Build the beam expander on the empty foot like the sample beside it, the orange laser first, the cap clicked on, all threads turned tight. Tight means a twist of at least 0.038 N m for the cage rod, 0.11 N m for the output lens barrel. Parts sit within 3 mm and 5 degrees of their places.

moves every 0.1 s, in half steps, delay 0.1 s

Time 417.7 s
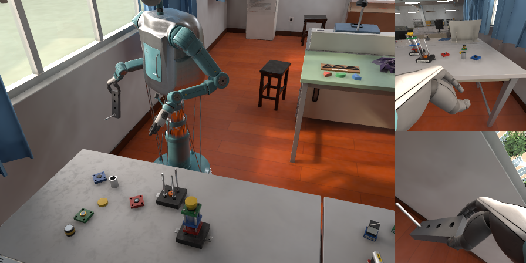C533 R343744765506599510413500549054t515513624i521581626m504582625e427685779 L420724596439579504506500600012t515472624i515434625m506456574e516680652

B509476416
B509476415
L502500500 B509475415
B509475414
B509475414
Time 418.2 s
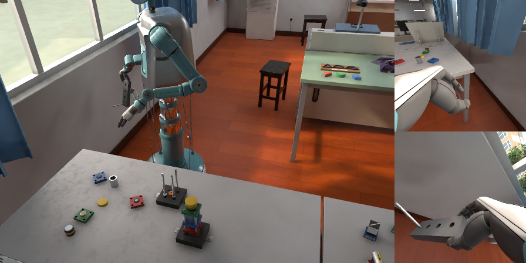C533 R358744805509599508433500574054t515513624i521581626m504582625e443685792 L377724621443579523538500593012t515472624i515434625m506456574e486680643

B509475414
B509475414
B509475415
B509475416
B509476417
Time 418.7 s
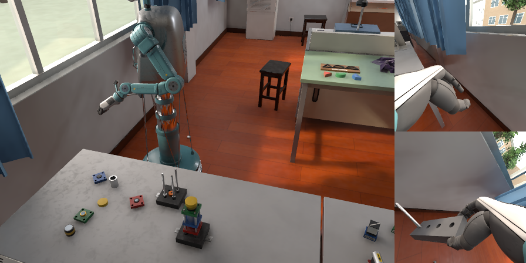C533 R386744839511599504460500592054t515513624i521581626m504582625e462685799 L345724659454579540565500576012t515472624i515434625m506456574e455680644

B508477418
B508477420
B508477422
B508478425
B508479428
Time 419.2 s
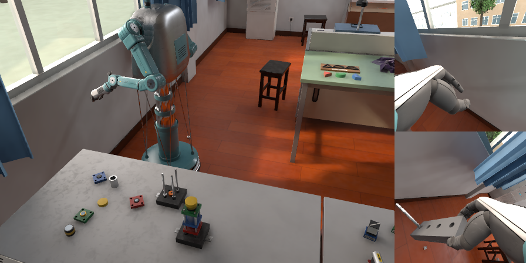C533 R420744861512599501490500599054t515513624i521581626m504582625e481685800 L327724702468579552585500553012t515472624i515434625m506456574e428680654

B508480430
B508481433
B507482436
B506483439
B506484443
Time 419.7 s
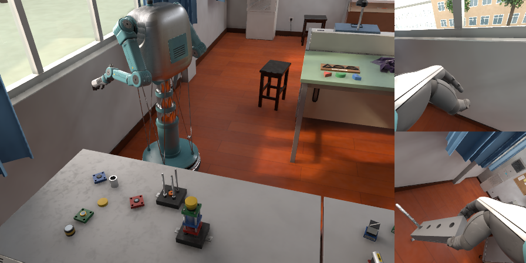C533 R452744871512599498515500599054t515513624i521581626m504582625e496685797 L322724740482579559595500530012t515472624i515434625m506456574e408680669

B506485447
B506486451
B506487455
B505488460
B504489464
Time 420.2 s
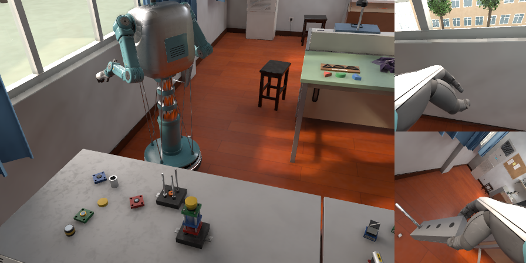C533 R477744873511599496532500595054t514513624i521581626m504582625e506685792 L325724767493579561599500512012t515472624i515434625m506456574e396680682

B504491468
B503493473
B503494478
Rt504539489m501487498 B502495482
B501496487
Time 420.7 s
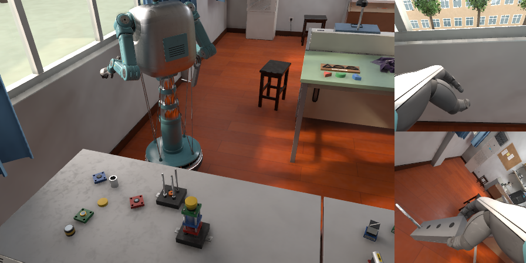C533 R490744872511599495542500591054t515513624i521581626m504582625e511685789 L328724782499579561600500502012t515472624i515434625m506456574e391680690

B501498492
hold
hold
hold
hold
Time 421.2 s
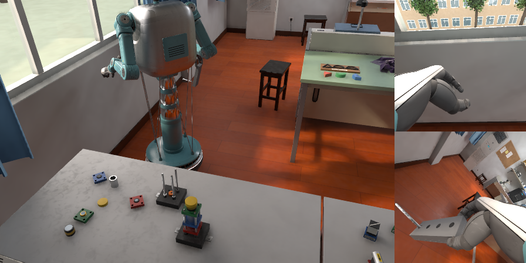C533 R491744872511599495543500590054t515513624i521581626m505582625e512685788 L329724784500579561600500501012t515472624i515434625m506456574e391680691

hold
hold
R500498500 L500502500
R500504500e500506500 L500506500e509508506
R500510500e500512500 L500514500e516516510
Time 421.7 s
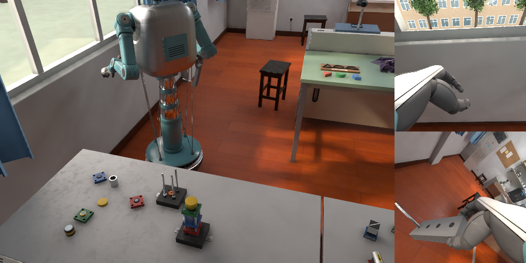C533 R491744872511599495543500590054t515513624i521581626m505582625e512685788 L329725784500579561600500501012t515472624i515434625m506456574e391681691

R500518500e500520500 L500522500e518524510
R500524500e500526500 L500528500e516528510
R498532500e500532500 L500534500e516534512
R500538500e500536500 L500540500e516538512
R500544498500500500500e500538500 L500548500e516540512
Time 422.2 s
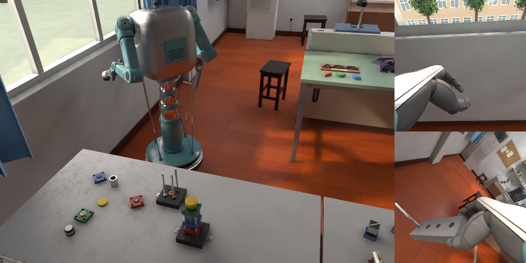C533 R491753872511599494543500590054t515513624i521581626m505582625e511693788 L329733784500579561600500501012t515472624i515434625m506456574e396689694

R500550498e498540502 L500552498e515540514
R500550500e498540502 L500552498e513540513
R500546500e498540502 L500550500e510540510
R500540500e500538500 L500544500e508540510
R500540500e500538500 L500544500e508538510
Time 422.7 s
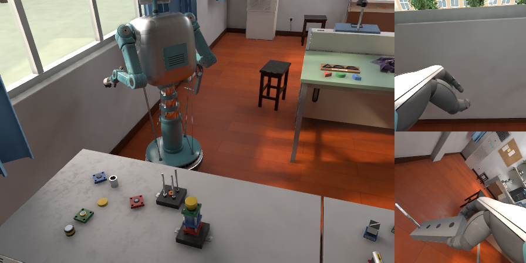C533 R492765871511599494543501590054t515513624i521581626m505582625e511701789 L329745784500579561600500501012t515472624i515434625m506456574e398697697

R500540500t505539489e500538502 L500544500498500500500e507538508
R500542500e500538502 L500546500e505538507
R500542500e498538502 L498546500e507536508
R500538500e500534502 L498542498e507534508
R500536498500500500500e503532503 L500540498e505532505
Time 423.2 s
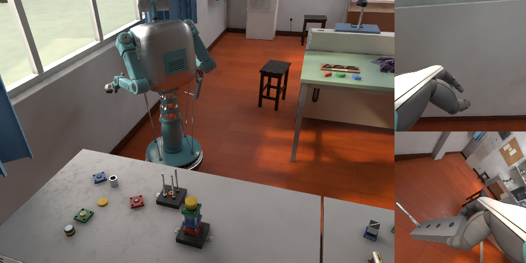C533 R492778871511599494543501590054t516513624i521582626m505582625e510713789 L329758783500579561600499501012t515472624i515434625m506456574e401709699

R500540498e507532506 L500542500e505534507
R500540500e507532506 L500542502e505534507
R500538502e505532505 L500540500e505532507
R498540500e501532504 L500544498e505532507
R498540500e500532502 L500544500e505532507
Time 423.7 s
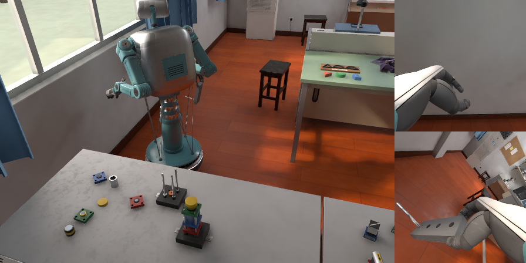C533 R492789871511599494543501590054t516513624i521582626m505582625e511722790 L329770783500579561600499501012t515472624i515434625m506456574e402718701

R500538500e500532502 L500542500e505532507
R500540500e498534502 L500544500e505532507
R500540498e500532502 L500544500e503532507
R500542500e501532504 L500544500e502532509
R500542500e503530507 L500544500e504532509
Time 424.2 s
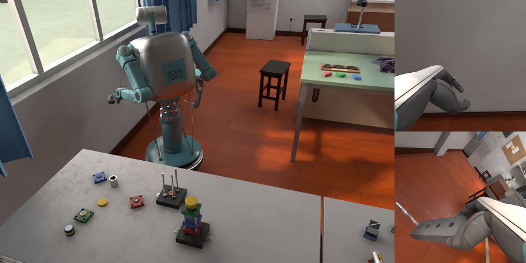C533 R492799871511599494543501590054t516513624i521582626m505582625e511729791 L329780783500579561600499501012t515472624i515434625m506456574e402725703

R500540500e505528507 L500542500e502530509
R500538500e505528507 L500542500e503528507
R500540500e501530506 L500544498e502530509
R500542500e497532503 L500544500e502530509
R500542500e495532503 L500546500e500530508
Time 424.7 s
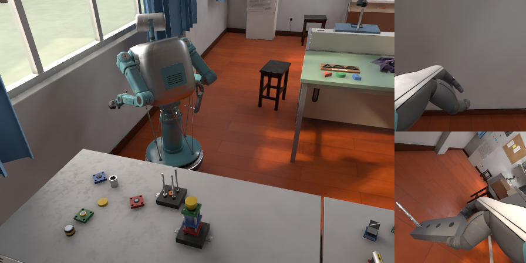C533 R492812871511599494543501590054t516513624i521582626m505582625e511739792 L329793783500580561600499501012t515472624i515434625m506456574e403734705

R500542500t502539489e495532503 L500546500e500530510
R500542500e495530503 L500546500e502530511
R500540500e495530503 L500542500e500528510
R500542500e495530503 L498544500e500528510
R500542500e495530503 L500544500e500528510
